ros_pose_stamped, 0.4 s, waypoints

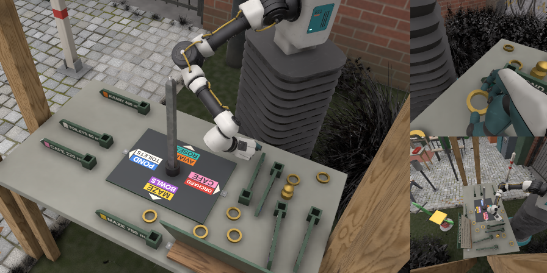R 218 -324 39, -47 29 -83, 54 84 -1, 27, tips 16 18 107, 16 76 108, 7 45 63, -10 43 56, -22 42 51. Base. Camera 1068 -907 1187, -61 30 -73, 39 92 4
pose: {position: {x: 0.2176, y: -0.3238, z: 0.0392}, orientation: {x: -0.269, y: -0.919, z: -0.075, w: 0.278}}
gripper: {position: 0.0274}
thumb: {thumb_x: 0.0164, thumb_y: 0.0182, thumb_z: 0.1069}
index: {index_x: 0.0163, index_y: 0.0763, index_z: 0.1076}
middle: {middle_x: 0.0065, middle_y: 0.0449, middle_z: 0.0627}
ring: {ring_x: -0.0104, ring_y: 0.0426, ring_z: 0.0561}
little: {little_x: -0.0219, little_y: 0.0421, little_z: 0.0507}
base: {forward: 0.0000, left: 0.0000, turn_left: 0.000}

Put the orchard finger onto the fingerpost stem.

pose: {position: {x: 0.2039, y: -0.3231, z: 0.0268}, orientation: {x: -0.242, y: -0.924, z: -0.074, w: 0.286}}
gripper: {position: 0.0122}
thumb: {thumb_x: 0.0170, thumb_y: 0.0281, thumb_z: 0.1043}
index: {index_x: 0.0182, index_y: 0.0659, index_z: 0.1045}
middle: {middle_x: 0.0065, middle_y: 0.0449, middle_z: 0.0626}
ring: {ring_x: -0.0106, ring_y: 0.0428, ring_z: 0.0560}
little: {little_x: -0.0213, little_y: 0.0417, little_z: 0.0509}
base: {forward: -0.0001, left: 0.0001, turn_left: 0.000}
